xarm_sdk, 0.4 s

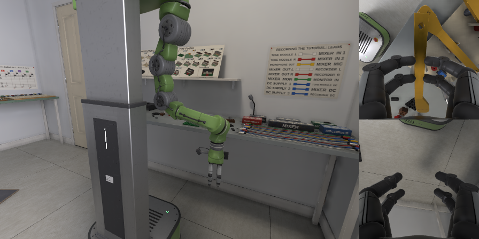R 36 -434 660, 0 0 -100, 98 22 0, 60, tips 18 -38 147, 18 38 147, -18 38 147, -18 -38 147. L 454 460 867, -1 0 -100, 78 63 0, 13, tips 19 15 129, 18 -14 130, -18 -13 130, -18 15 130. Base. Camera -652 -575 1107, 88 41 -24, 43 -90 2
right.set_servo_cartesian([36.0, -434.2, 660.2, 179.9, 0.0, 102.5])
right.set_gripper_position(404)
right.move_thumb(18.4, -38.1, 146.6)
right.move_index(18.4, 37.9, 146.8)
right.move_middle(-18.4, 37.9, 146.8)
right.move_ring(-18.4, -37.9, 146.8)
left.set_servo_cartesian([454.2, 459.5, 867.3, -179.8, -0.4, 128.9])
left.set_gripper_position(85)
left.move_thumb(18.6, 15.2, 129.4)
left.move_index(18.4, -13.5, 129.8)
left.move_middle(-18.4, -13.5, 130.1)
left.move_ring(-18.4, 15.2, 130.4)
base.move(0.0, 0.0, 0.0)

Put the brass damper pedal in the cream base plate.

right.set_servo_cartesian([35.7, -434.5, 660.1, 179.9, 0.0, 102.5])
right.move_thumb(18.4, -38.6, 146.6)
right.move_index(18.4, 38.2, 146.8)
right.move_middle(-18.4, 38.2, 146.8)
right.move_ring(-18.4, -38.2, 146.8)
left.set_servo_cartesian([472.3, 459.2, 870.1, -179.8, -0.2, 97.7])
left.set_gripper_position(0)
left.move_thumb(18.2, 1.3, 119.6)
left.move_index(18.9, 9.1, 115.2)
left.move_middle(-18.4, 12.4, 111.1)
left.move_ring(-17.4, -10.6, 111.4)
base.move(0.0, 0.1, 0.0)
